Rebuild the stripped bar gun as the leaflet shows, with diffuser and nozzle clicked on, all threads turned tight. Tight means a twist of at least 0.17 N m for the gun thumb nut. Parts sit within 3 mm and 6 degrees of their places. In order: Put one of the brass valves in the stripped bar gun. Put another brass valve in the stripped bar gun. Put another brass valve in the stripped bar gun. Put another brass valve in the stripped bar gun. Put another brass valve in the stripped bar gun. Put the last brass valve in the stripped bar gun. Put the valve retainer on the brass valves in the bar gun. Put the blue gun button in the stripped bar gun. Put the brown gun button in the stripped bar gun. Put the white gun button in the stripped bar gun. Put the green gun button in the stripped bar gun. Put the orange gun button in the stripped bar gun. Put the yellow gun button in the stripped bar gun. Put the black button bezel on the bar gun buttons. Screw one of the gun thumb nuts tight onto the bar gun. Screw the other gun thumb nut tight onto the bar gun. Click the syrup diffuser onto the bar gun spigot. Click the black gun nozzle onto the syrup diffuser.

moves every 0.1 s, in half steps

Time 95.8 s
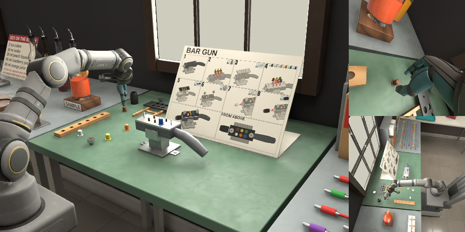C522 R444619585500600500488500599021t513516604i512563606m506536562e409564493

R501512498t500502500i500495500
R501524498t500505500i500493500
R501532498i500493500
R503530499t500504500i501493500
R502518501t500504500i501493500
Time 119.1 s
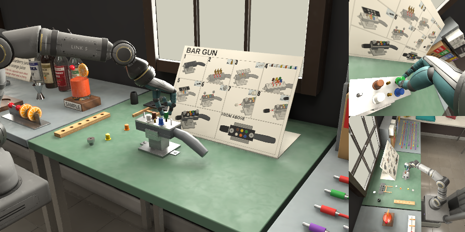C522 R489599498501600501599498513003t513528605i513550606m506537556e387542475

R500514500
R502512501
hold
hold
hold
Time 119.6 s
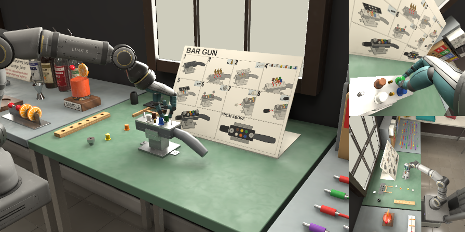C522 R490601498502600501599498513003t513528605i513550606m506537556e387543475

hold
Rt500504499i501496499
R500498500t500501500i500499500
Rt500499500i500501500
R500494500t500498500i500502500
R500486500t500498500
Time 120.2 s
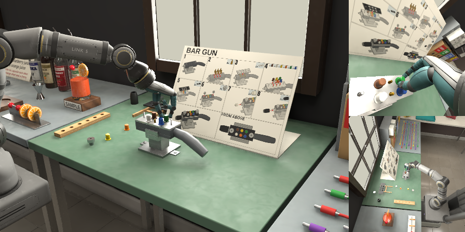C522 R489601498502600501599498513005t512526605i513551607m506537556e387543475

R498474506t500497500i499503500
R485462524t500493499i499508499m500500502
R468458548t500490499i499511499
R446476574t500492499i500509499
R428500595t500496500m500500502
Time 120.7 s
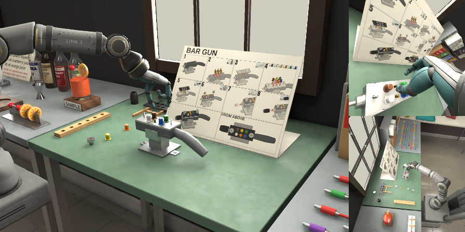C522 R484595506502600501599498513021t512516604i512562605m506537558e384541477

R419528602497502501500i500501500m500500504
R412546602
R410558597
R409566595
R408570590
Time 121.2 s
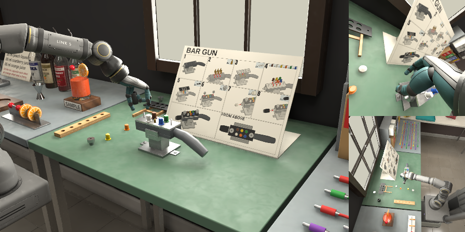C522 R465605527502600500599498512021t512516605i512563606m506537562e375539480

R412572585499498502500
R424574570
R442570554
R467550533501500503500
R486528516
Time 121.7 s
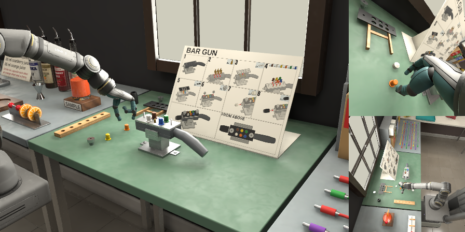C522 R452618539501600500599499512021t512516605i512563606m506537562e375539483

R496510505
hold
hold
hold
R502512501t500506500i500494500
R500524500
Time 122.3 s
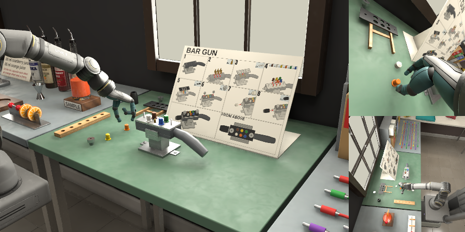C522 R452620539500600500599500512017t512519605i512560606m506537562e376540483

R500532500t500505500i500494500
R500530500t500505500i500494500
R501520498t500504500i500494500
Rt500504500i501493500
Rt500505500i501493500
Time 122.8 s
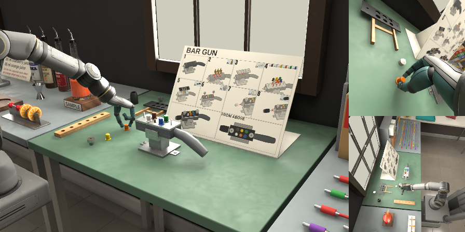C522 R452624539500600500599500512006t513525605i513551606m506537562e378540484

Rt500505500i501493500
R502500501t500502499i500497499
Rt501506498i501493497m500500499
R502498501i501494497m500500497
R503490499t501508498i501493498
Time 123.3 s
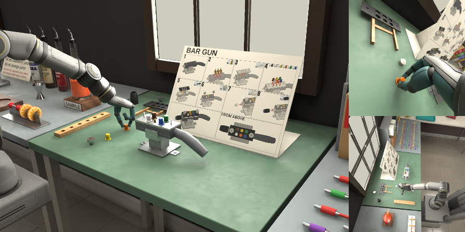C522 R452624539500600500599500512004t513526605i513549605m506537560e378540485

R510464489t500507498m500500497
R521436476
R539414457m500500497
R552404438
R562404422
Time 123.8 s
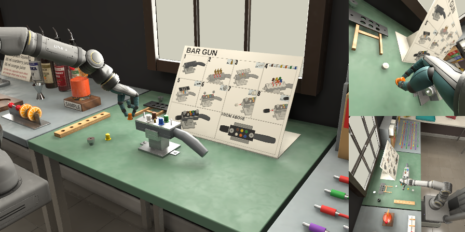C522 R459610532500600500599500512004t512527604i513549606m506537556e374539481

R565406413502498501500
R565412407
R567420401
R568432393
R570448389498500499500
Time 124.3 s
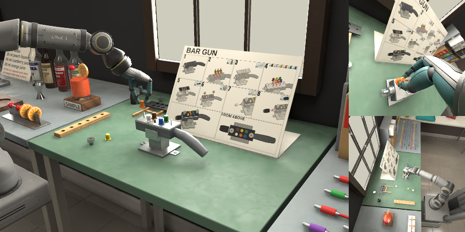C522 R472593512500600501599500513004t512527604i513549606m506537556e373539478

R565478396
R555506413
R536528443
R519534471
R506528489
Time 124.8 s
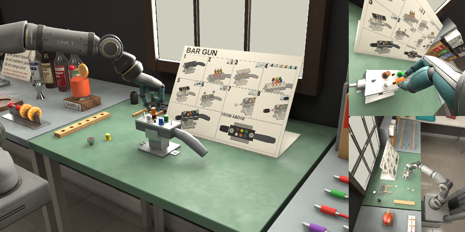C522 R481595498500600500599500513004t512527604i513549606m506537556e379540476

hold
hold
hold
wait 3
R502504501501500498500
R504508501
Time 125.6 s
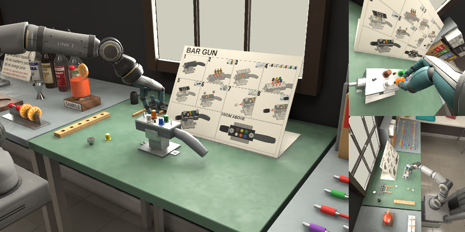C522 R481597498500600500599500513004t512527604i513549606m506537556e379540476

R504512501
R504514501501500498500
R502516501
R500516500
R500514500
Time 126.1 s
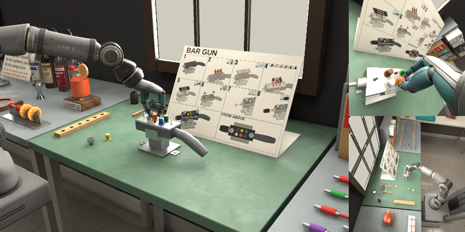C522 R481600498501600501599498513004t512527604i513549606m506537556e379540476

R500512500
hold
hold
hold
hold
Rt501503500i501496499
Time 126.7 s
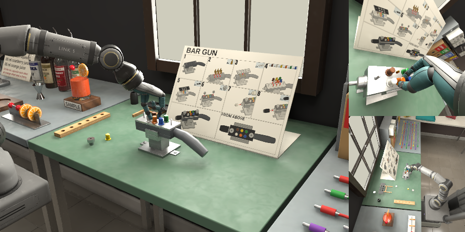C522 R481601498502600501599498513004t512527604i513549606m506537556e379540476

R502498501t501500500i500499500
R502496501t500499500i500501500
R502494501t500499500i500502500
R500486500t500498500i500502500
R497476503t500497500i500503500
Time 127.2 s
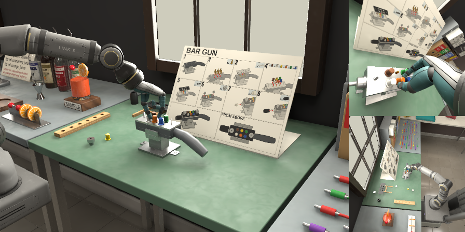C522 R481601498502600501599498513007t513525605i513551606m506537556e379540476

R479464512t500492499i500510499m500500502
R456458522499498497500t500491499i499512499m500499504
R423470536t500494500m500500504
R400490547i500504500m499500504
R388516557i500501500
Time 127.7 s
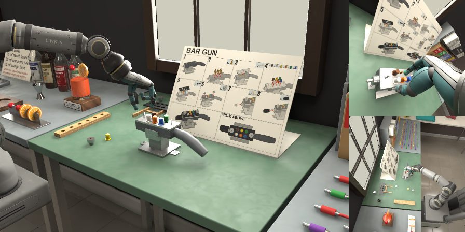C522 R473594501503600500599497514021t513516604i512562605m506537560e369538476

R387536559500500500500
R392554559m500500501
R396566558499500502500
R404576555499502504500
R413584552
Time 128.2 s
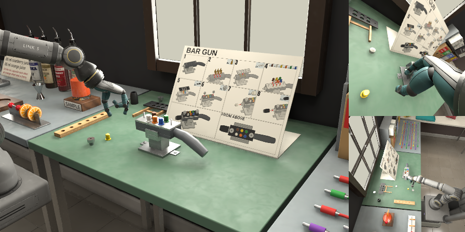C522 R448605515503600500599497513022t513515605i513563605m505537562e354538475

R435586540501502504500
R454580528500502506500
R475556516
hold
hold
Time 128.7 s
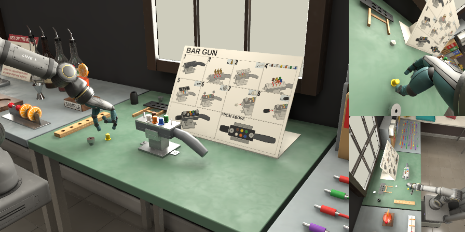C522 R439618520500600500599500512022t513515605i513563605m505537562e353538476

hold
hold
R502512501t500503500i500497500
R504526501t500505500i500495500
R502532501t500505500
